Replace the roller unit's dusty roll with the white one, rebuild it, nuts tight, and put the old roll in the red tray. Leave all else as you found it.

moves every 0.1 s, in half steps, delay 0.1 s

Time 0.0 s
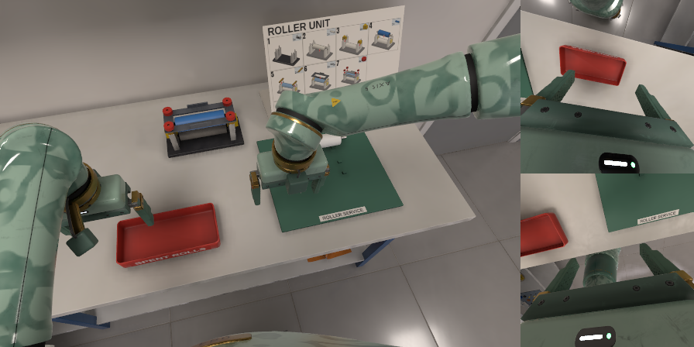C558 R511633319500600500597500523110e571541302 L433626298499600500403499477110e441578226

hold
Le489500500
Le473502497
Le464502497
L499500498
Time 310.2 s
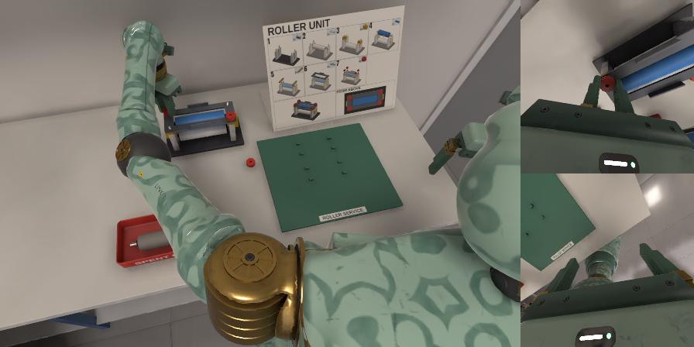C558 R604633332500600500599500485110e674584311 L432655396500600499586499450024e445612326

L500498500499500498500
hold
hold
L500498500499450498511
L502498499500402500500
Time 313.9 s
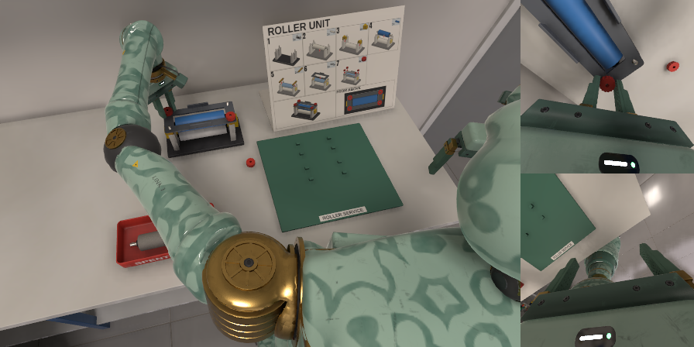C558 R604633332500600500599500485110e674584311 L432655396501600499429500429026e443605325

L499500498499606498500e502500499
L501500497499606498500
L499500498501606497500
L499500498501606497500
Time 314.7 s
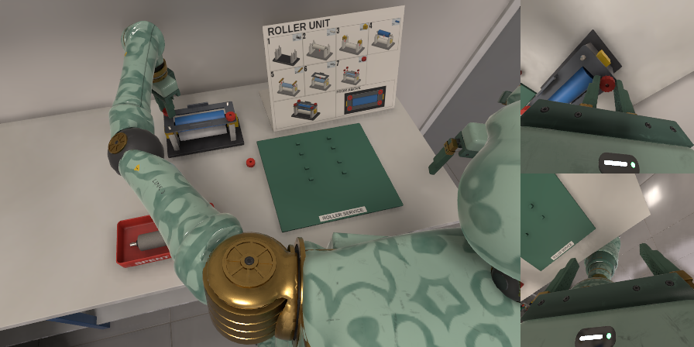C558 R604633331500600500599500485110e674584311 L432656396499600499431500572026e444608325

L499500498500606496500
L499500498499606498500
L500500500500604500500
L500500500499606498500
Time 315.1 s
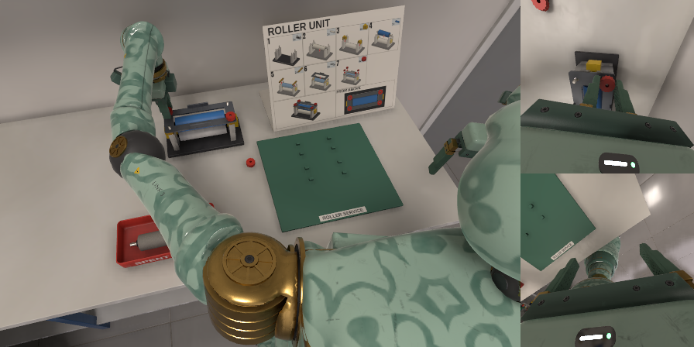C558 R604633332500600500599500485110e674584311 L432656396500600500503500600025e444609325

L502500499499606498500
L502500499502600499500
L502500499502576499500
L502500499501552497500
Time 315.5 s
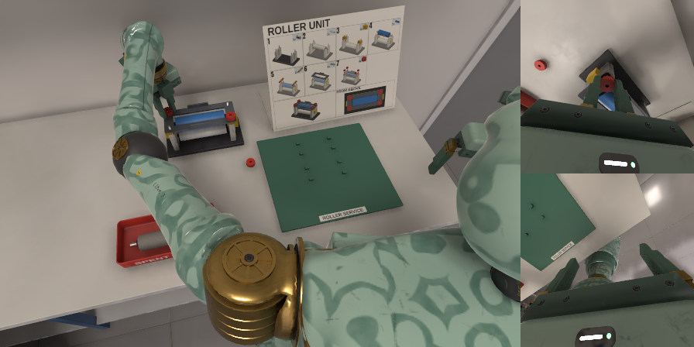C558 R604633332500600500599500485110e674584311 L432656396500600500570500572024e445610325

L499498498500478500500
hold
hold
hold
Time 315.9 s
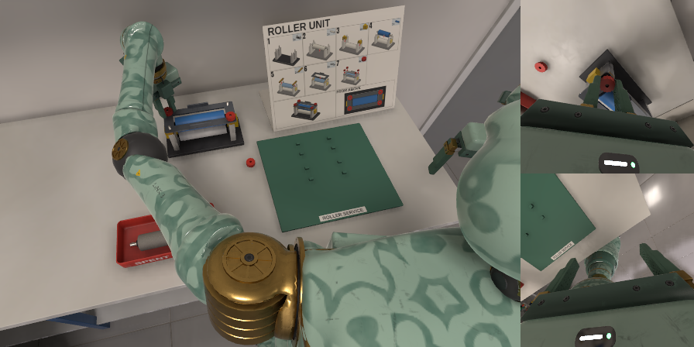C558 R604633332500600500599500485110e674584311 L432656396501600500567500574024e444611325

hold
L500498500500520500500
L500498500500538500500
L500498500500530500500
hold
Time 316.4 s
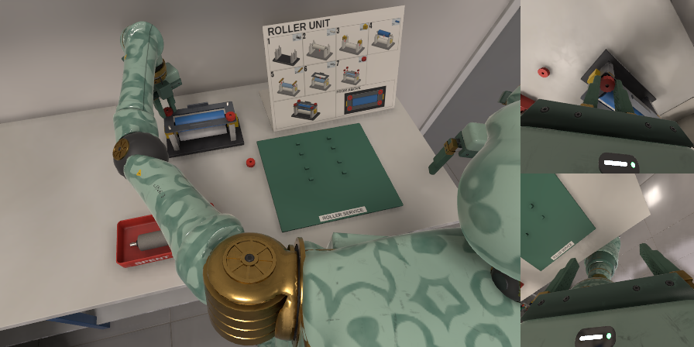C558 R604633332500600500599500485110e674584311 L432656396500600500576500565024e445611325

hold
L500498500500504500513
hold
hold
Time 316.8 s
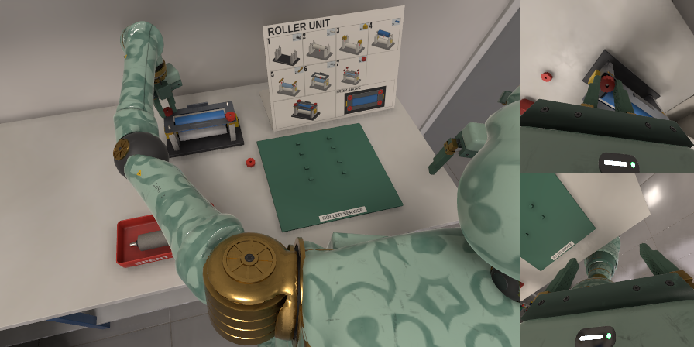C558 R604633332500600500599500485110e674584311 L432656396500600499579500562024e445611326

hold
L501496497
L501484497
L503468497
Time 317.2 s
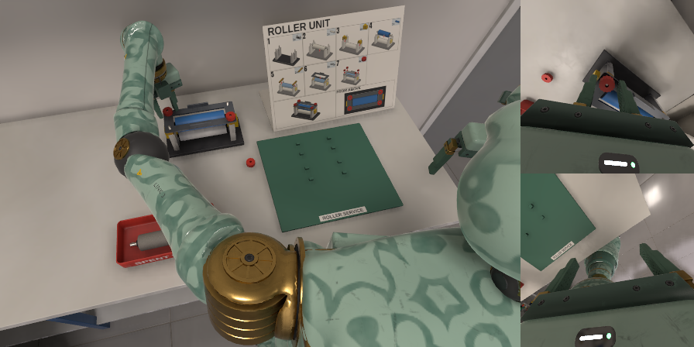C558 R604633332500600500599500485110e674584311 L432655396500600499579500561037e445611326

L513452489500498500500
L527448477500492500500
L556468455500466500500
L580494435500440500500
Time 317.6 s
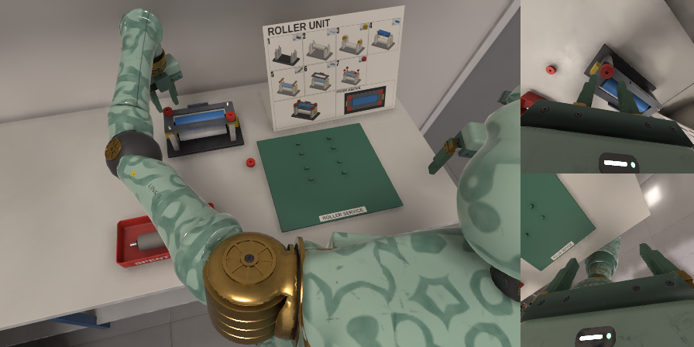C558 R604633332500600500599500485110e674584311 L435646394500600500578500563037e442608323

L597514424497430499500
L605526428497432497500
L612536440497436497500
L614544452497436497500
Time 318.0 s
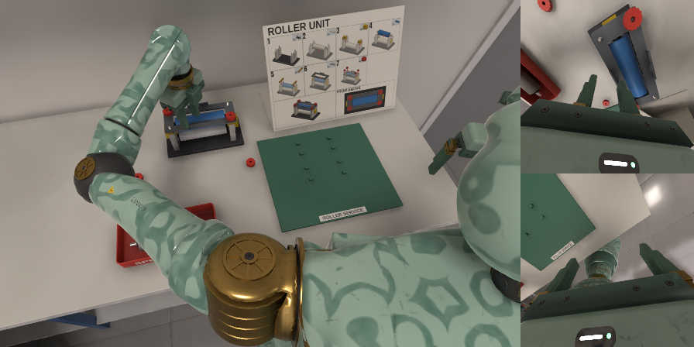C558 R604633331500600500599500485110e674584311 L455648380499600501541499591037e432609312

L611546466497440499500
L607548476497444499500
L592550482497448499500
L576550486499454498500
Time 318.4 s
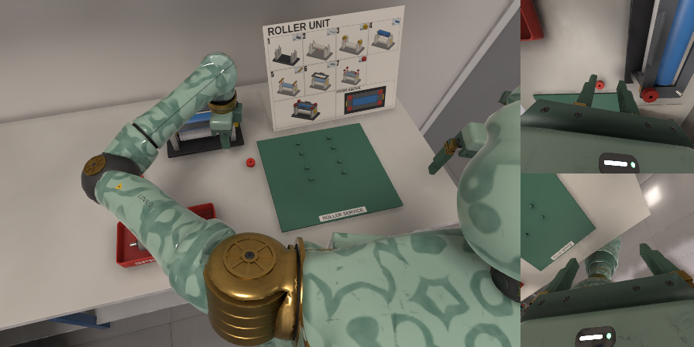C558 R604633332500600500599500485110e674584311 L478658372499600500497500600037e435611315

L554550490500474500500
L531548492500492500500
L516542496
L504528499
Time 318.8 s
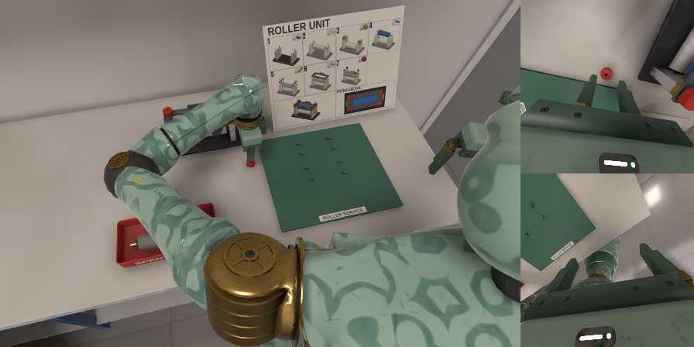C558 R604633332500600500599500485110e674584311 L490669370499600499476500597037e440617319

L499514498
hold
hold
hold
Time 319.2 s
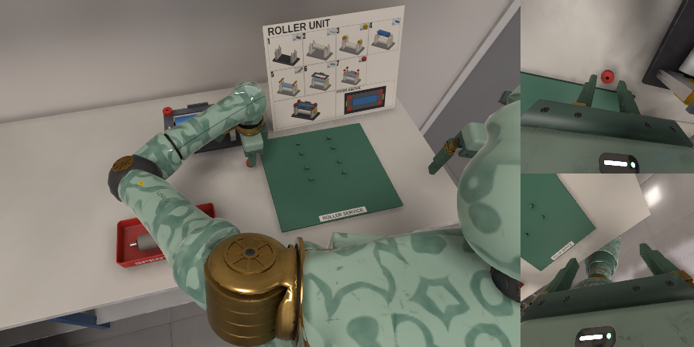C558 R604633332500600500599500485110e674584311 L491673370500600500476500597037e441619318

hold
L502510499
L502520499
L500524500502500499500
L500524500
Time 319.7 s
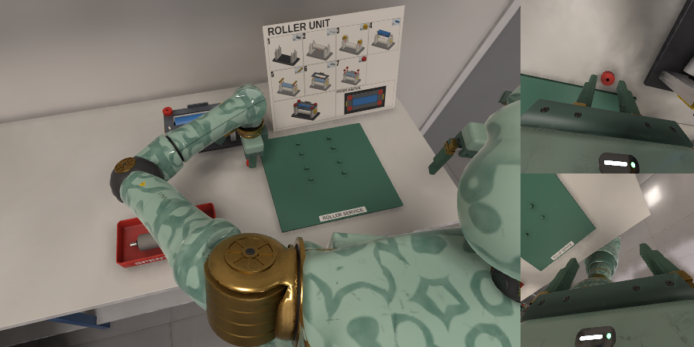C558 R604633332500600500599500485110e674584311 L491676370500600500476500597037e441620318

L499520498
L499514498
L500508500
hold
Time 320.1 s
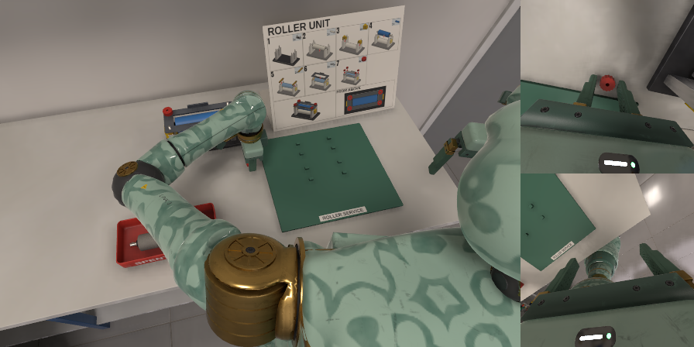C558 R604633332500600500599500485110e674584311 L491680370500600500476500597037e441622317

hold
L499498498
L499498498500500500463
hold
hold
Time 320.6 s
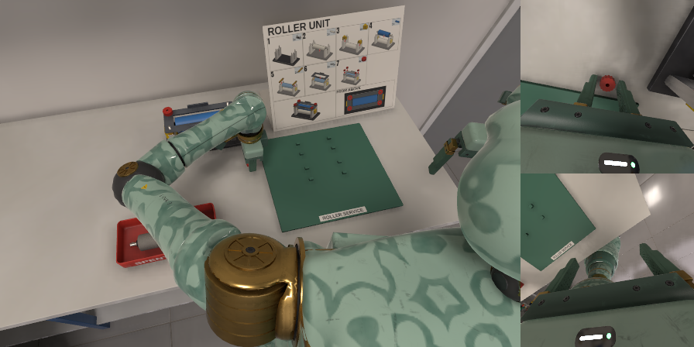C558 R604633332500600500599500485110e674584311 L491680370500600500476500597026e441622317

hold
L500496500
L501484502
L502468506500498500500
L504456516500488500500
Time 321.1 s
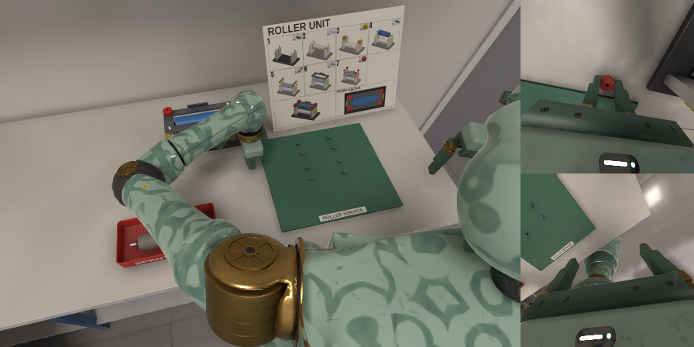C558 R604633332500600500599500485110e674584311 L491679370500600500476500597025e441622318

L507452525500474500500
L510454531500446500500
L510456537500420500500
L513452546500406500500
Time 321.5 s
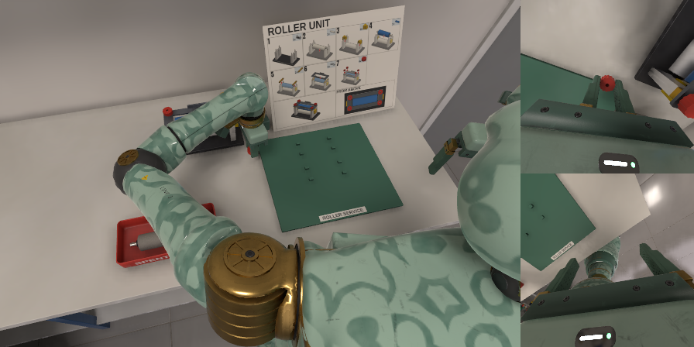C558 R604633332500600500599500485110e674584311 L492669375500600500455500589025e443617322

L514446554500400500500
L509444557501398502500
L503448552501398502500
L495452549501398502500
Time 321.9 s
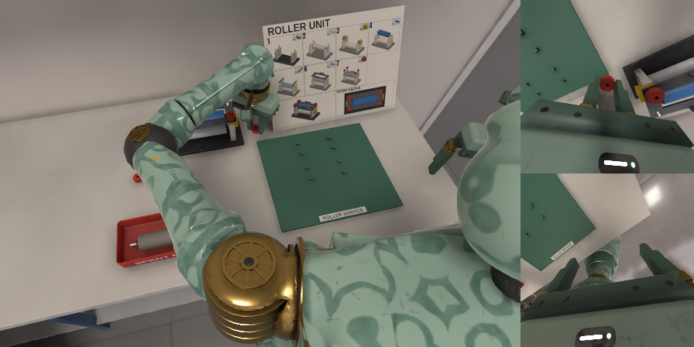C558 R604633332500600500599500485110e674584311 L495658386500600500407500536025e450608330

L485458544502400499500
L475462540502398499500
L466468534503398501500
L458472531503398501500
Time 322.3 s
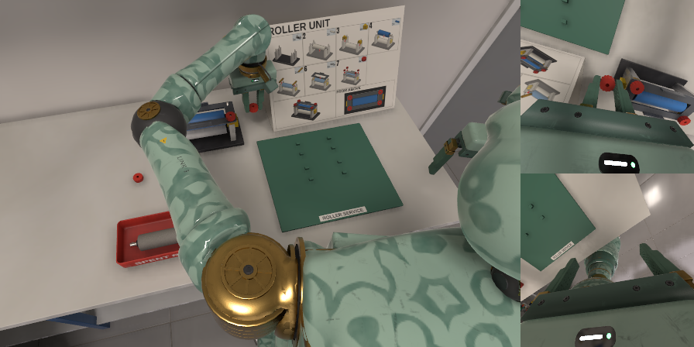C558 R604633332500600500599500485110e674584311 L492649396501600500408501461025e454599334

L452476527503400501500
L454484520503404501500
L459490516503408501500
L466494513503416501500
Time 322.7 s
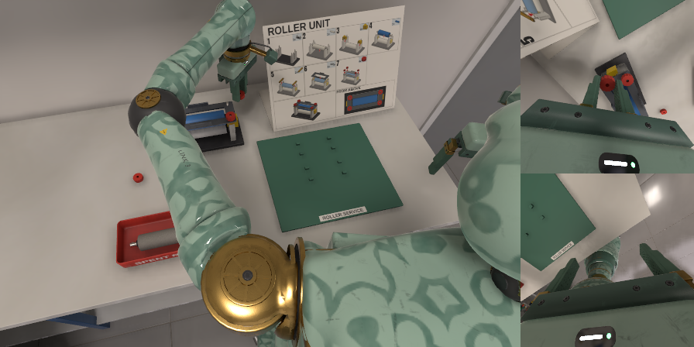C558 R604633332500600500599500485110e674584311 L482644402500600501460501408025e455594335

L474498510501430502500
L474512510500460500500
L474526510500488500500
L481532505
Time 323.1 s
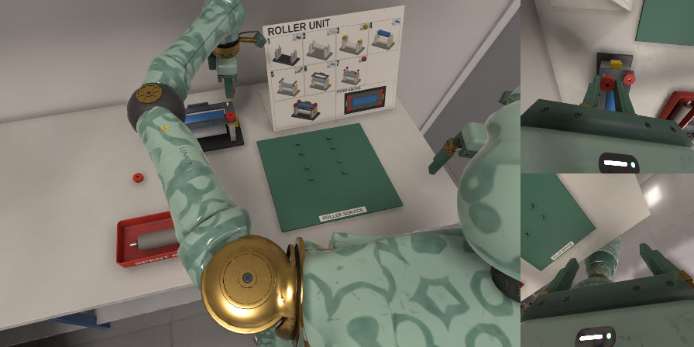C558 R604633332500600500599500485110e674584311 L476645405499600501509501400025e455592335

L494528500
L499514498
hold
L500498500
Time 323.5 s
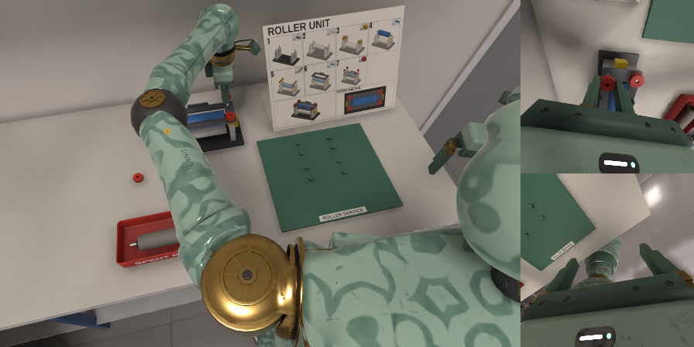C558 R604633332500600500599500485110e674584311 L473650406499600501510501400025e455595335

hold
hold
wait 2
L501502497500498500500
L502504499499498498500
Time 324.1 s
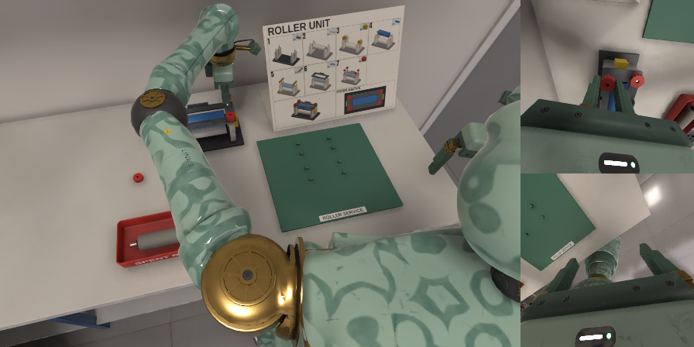C558 R604633332500600500599500485110e674584311 L474650406499600501510501400025e456595335

L502506499
L502506499
L501506497
L499508498
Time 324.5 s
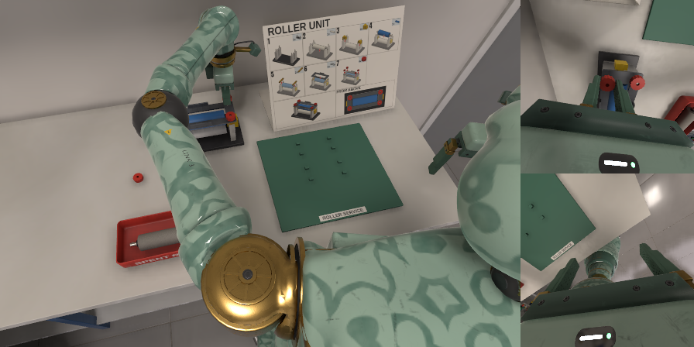C558 R604633332500600500599500485110e674584311 L474652406500600501510501401025e456596335

L499510498
L500510500
L500510500
L500510500
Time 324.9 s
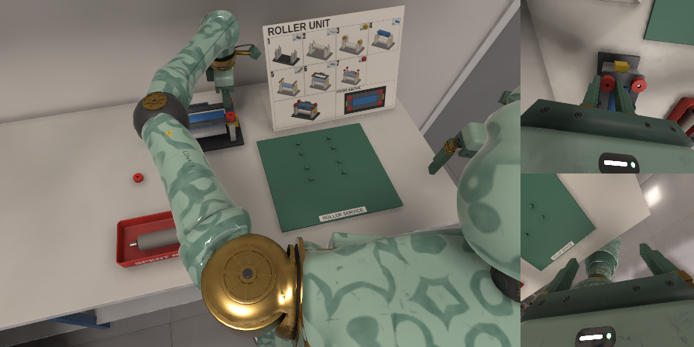C558 R604633332500600500599500485110e674584311 L474654406499600500510501401025e456597335

L502506499
hold
L500500500
hold
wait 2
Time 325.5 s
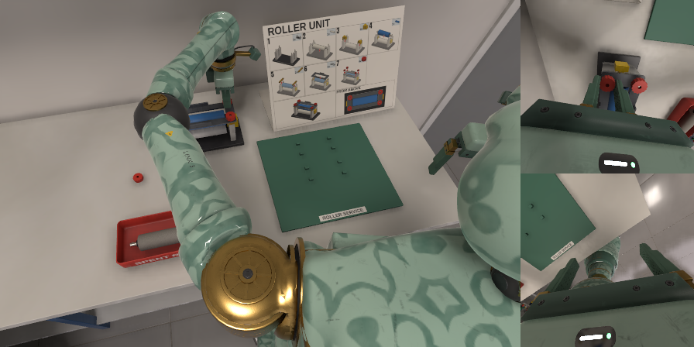C558 R604633331500600500599500485110e674584311 L474655406499600501511501401025e456597335

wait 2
L502500499500546500500
L502500499498590501500
L501500497498608501500
L501500497498608501500
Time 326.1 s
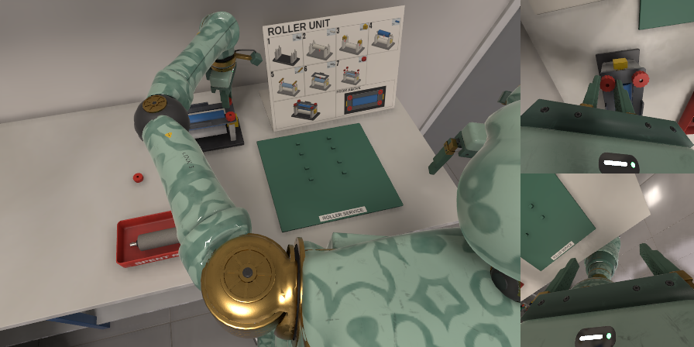C558 R604633332500600500599500485110e674584311 L474655406499600501478500402025e456598335

L501500497497608499500
L501500497498608501500
L501500497498608501500
L501500497498608501500
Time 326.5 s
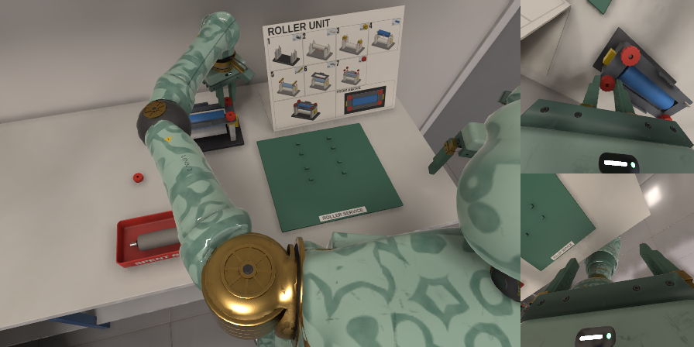C558 R604633332500600500599500485110e674584311 L474655406499600501414500449025e456601335

L501500497498608501500
L501500497498608501500
L501500497498606501500
L501500497500606500500
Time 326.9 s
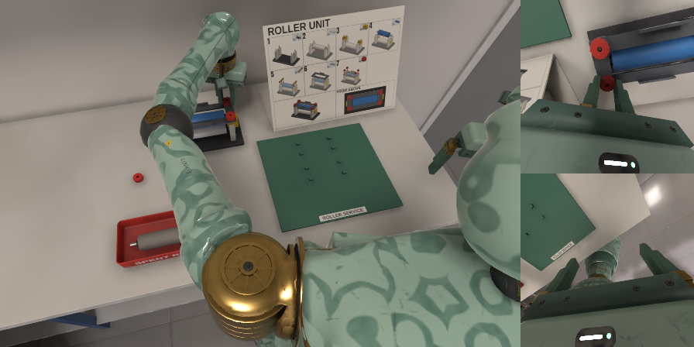C558 R604633332500600500599500485110e674584311 L474655406499600501404499528025e457604335

L501500497500610500500e500508500
L501500497498610501500
L501500497498608501500
L502500499498606501500
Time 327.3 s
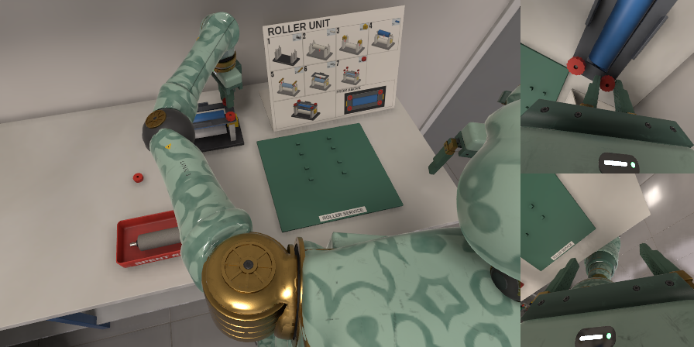C558 R604633332500600500599500485110e674584311 L474655406499600501455499589025e457606335

L502500499498608501500
L502500499500608500500
L501500497499608498500
L502500499498606501500
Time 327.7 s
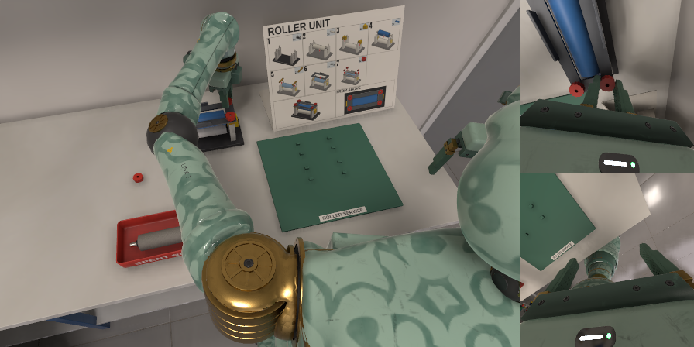C558 R604633332500600500599500485110e674584311 L474655406499600501533499594025e458609335

L502500499500608500500
L502500499500608500500
L502500499500606500500
L502500499500608500500
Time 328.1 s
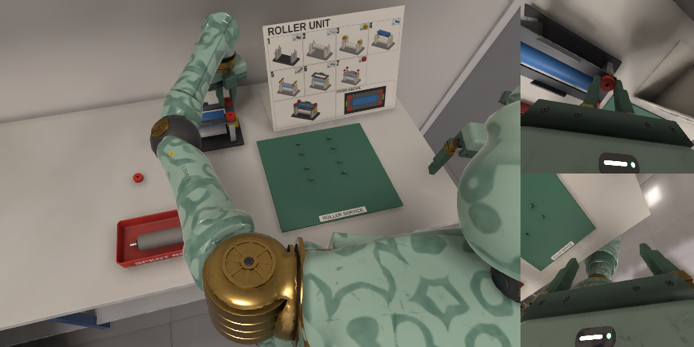C558 R604633332500600500599500485110e674584311 L474655405499600501591500541024e459611335

L502500499498608501500e505502502
L502500499498610501500
L502500499500608500500
L502500499499600498500
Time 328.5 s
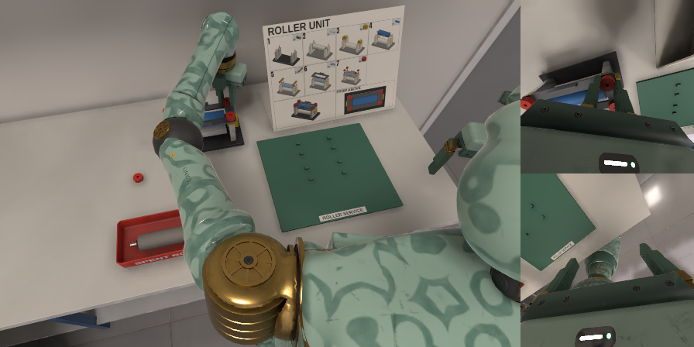C558 R604633332500600500599500485110e674584311 L474655405499600501592501462024e460612335

L502500499500562500500
L504500499500524500500
hold
hold
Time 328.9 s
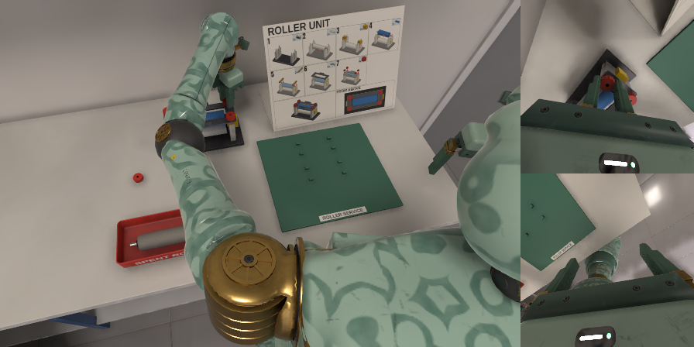C558 R604633332500600500599500485110e674584311 L473655406499600501564501423024e460613335

L502498499500500500500
hold
hold
hold
L500498500500500500500
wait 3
L502498499500490500511
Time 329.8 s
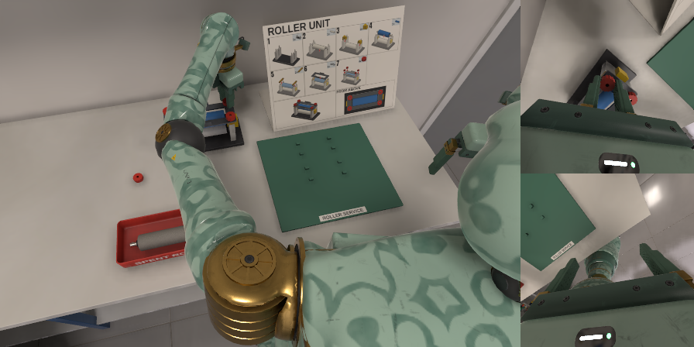C558 R604633332500600500599500485110e674584311 L473655406499600501563501422024e460613335

L502500499499448498500
L502500499499404498500
L499500498500386500500
L499500498500382500500
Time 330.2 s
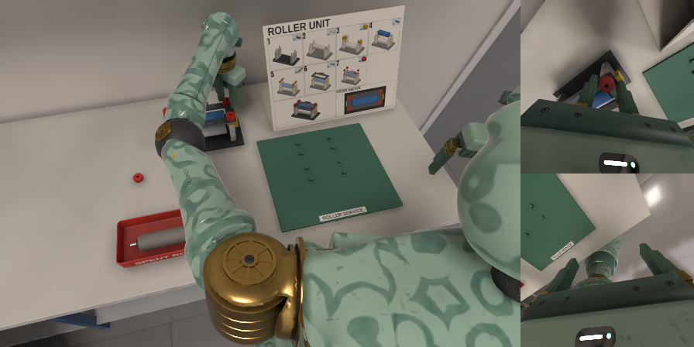C558 R604633332500600500599500485110e674584311 L474655406500600500587500450035e460613335

L499498498500382500500
L497498499500382500500
L499498498501382502500
L499500498501382502500
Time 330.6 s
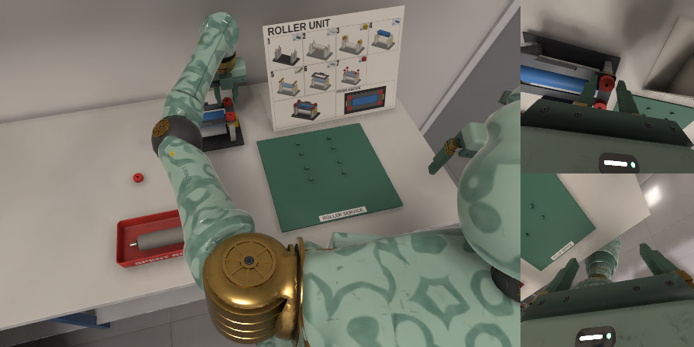C558 R604633332500600500599500485110e674584311 L474655406500600500593500536035e459611335

L500498500502382499500
L500498500502382499500
L499498498500382500500
L499500498500384500500
